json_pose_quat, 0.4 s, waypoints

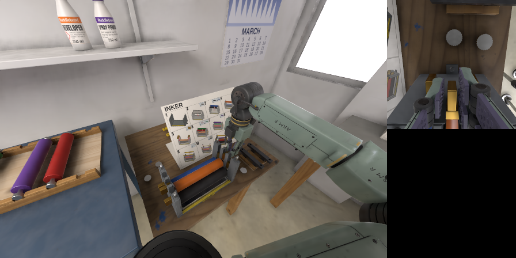R 545 -273 943, 0 0 -100, -96 -27 0, 17. Base. Head -15 39. Camera 238 -23 1356, 74 -21 -64, -27 -96 0
{"arm": {"position": [0.545, -0.273, 0.943], "rotation": [0.000, -0.798, 0.603, -0.002], "gripper": 0.017}, "base": [0.000, 0.000, 0.000], "head": [-0.270, 0.689]}

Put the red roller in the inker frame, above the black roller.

{"arm": {"position": [0.545, -0.274, 0.944], "gripper": 0.033}}
